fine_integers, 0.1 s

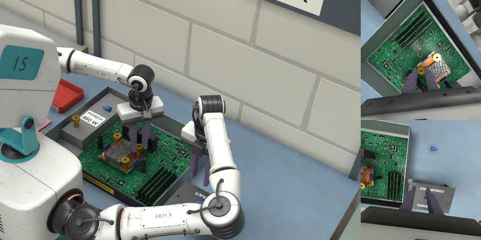R 428 -306 100, 0 0 -100, 3 -100 0, 34. L 455 -68 56, 0 0 -100, -86 51 0, 25. Base. Camera -529 -819 1265, 64 40 -66, 58 -81 7
42822,-30640,9984,-31365,-457,17,3404,45523,-6782,5572,-15489,27299,36,2456,0,0,0

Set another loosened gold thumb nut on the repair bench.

42809,-30664,9964,-31364,-457,13,3405,45522,-6776,5772,-21235,23097,-19,48,-18,0,0
